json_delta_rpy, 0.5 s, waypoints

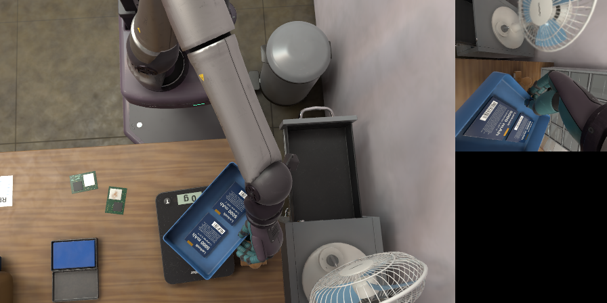R 488 180 413, 13 -54 -83, 75 60 -27, 0, tips 16 40 124, 21 54 126, 4 55 123, -13 53 120, -28 53 109. Camera 422 145 1250, -14 1 -99, 6 100 0

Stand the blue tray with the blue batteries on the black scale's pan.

{"arm": {"position": {"x": 60.5, "y": -84.6, "z": -48.5}, "rotation": {"roll": 0.2, "pitch": -0.5, "yaw": -17.3}, "thumb": {"thumb_x": 0.4, "thumb_y": 18.1, "thumb_z": -7.2}, "index": {"index_x": -1.0, "index_y": -14.1, "index_z": -6.1}, "middle": {"middle_x": 0.0, "middle_y": -0.2, "middle_z": 0.2}, "ring": {"ring_x": 0.0, "ring_y": -0.4, "ring_z": -0.2}, "little": {"little_x": -0.1, "little_y": -0.1, "little_z": 0.0}}}
